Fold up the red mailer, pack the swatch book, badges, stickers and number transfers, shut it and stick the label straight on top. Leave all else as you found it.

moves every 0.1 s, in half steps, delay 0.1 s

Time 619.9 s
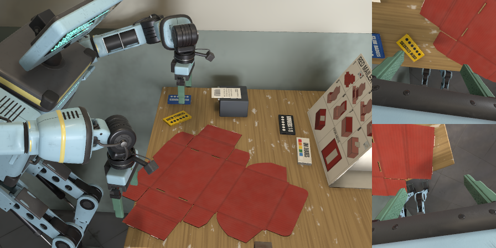C535 R458700449500600500480500402110e386630424 L497687562500600499480499402110e468655630

hold
R500496500 L500496500
R500486500e499486501 L500486500e503506494
R500474500e497472503 L500474500e504502493
R500466500e497462506 L500464500e501490493
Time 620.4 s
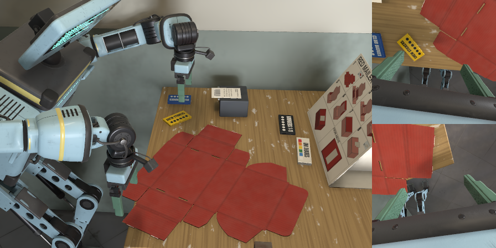C535 R458698448500600500480500402110e386629424 L497684562500600499480499402110e468655630

R500456500e496458507 L500456500e500482492
R500448500499500499500e495456506 L499450499500500497500e499476489
R500450500e495454506 L499452499e497472492
R500456500e497454506 L499456501e495468493
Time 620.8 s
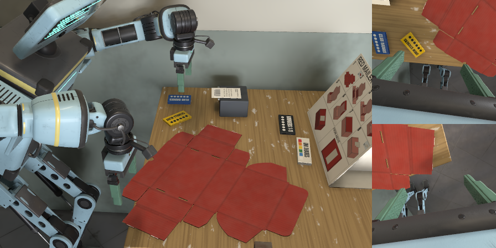C535 R458687448501600500480500402110e385620426 L496674561501600499480499402110e468651627

R500456500e496454504 L500454500e494466492
R500454500501500499500e495452506 L500452500e494464492
R500458500e496454507 L500458500e493464493
R500460500e497456506 L500460500e491466495
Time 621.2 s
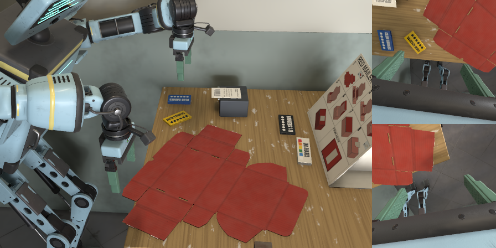C535 R458677448502600500480501402110e384609427 L496664562501600499480499402110e467643626

R500456500e496452507 L500456500e490462493
R499454501499500499500e495450509 L499454501500500497500e488458495
R497460500e496454507 L497460500e487460496
R499458499e496454510 L499458499e484458494
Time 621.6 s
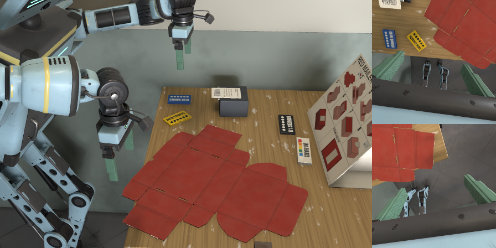C535 R458668449502600500480500402110e383599429 L496654562502600499480499402110e464635624

R500458500e496454510 L500458500e484456491
R500460500e498454511 L499458501e481458491
R500458500e496454513 L500460500e477458490
R500460500e497456516 L500462500e475460486
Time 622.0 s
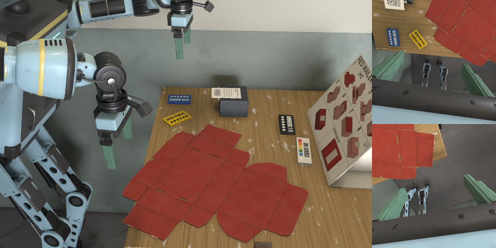C535 R458658449502600500480500402110e383589431 L496644562502600499480499402110e461625623

R500468500e498462517 L500468500e472464483
R500480500501500501500e502470518 L503480500500500503500e468470479
R503492500e505482518 Le471476479
R504506498500500503500e508498510 L504508498500500503500
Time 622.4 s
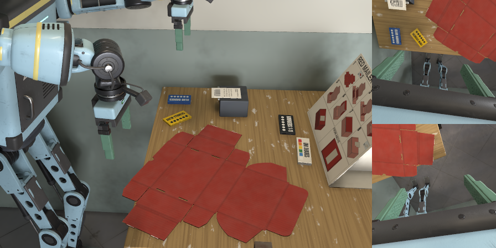C535 R458651449502600500480501402110e382580435 L496638562501600499480499402110e454617619

R501510499 L504512498
R500504500 L503506500501500501500
hold
hold
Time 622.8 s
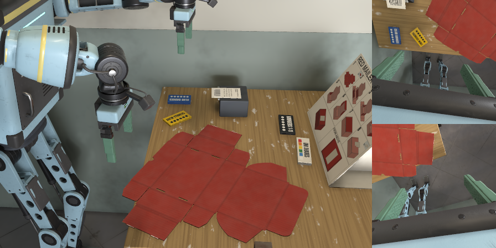C535 R459654448500600500480500402110e384581436 L497640562499600500480499402110e452617617

R497496500500500500500
R500498497
R498496493500502500500
R494494483499506499500
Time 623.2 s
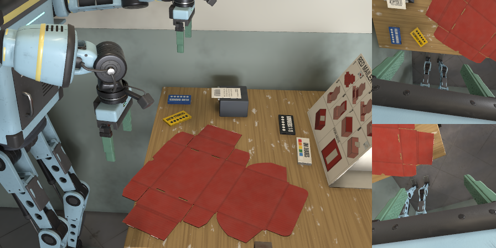C535 R458653448500600500480500402110e384581436 L497640562500600499480499402110e452616617

R486490474498508496500
R480490466497512494500
R475490456497516494500
R471492449498516496500
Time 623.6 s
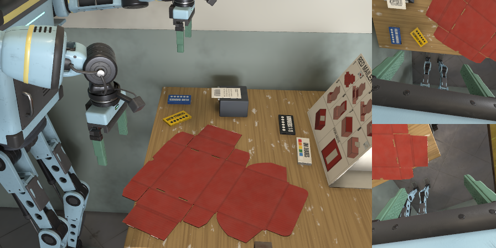C535 R455652442503600499472499404110e379580434 L497640562500600499480499402110e452616617

R465492444497518494500e452494481
R459494441497522494500
R453498441500524494500
R449502443501524493500
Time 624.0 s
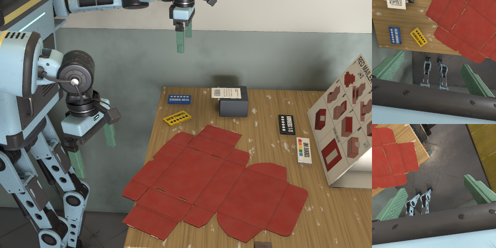C535 R447651429506600496457499410110e369580429 L497640562500600499480499402110e453616617

R446510446502526491500
R445518453504526493500e431522475
R446526462507526493500e434526478
R450534471510524492500
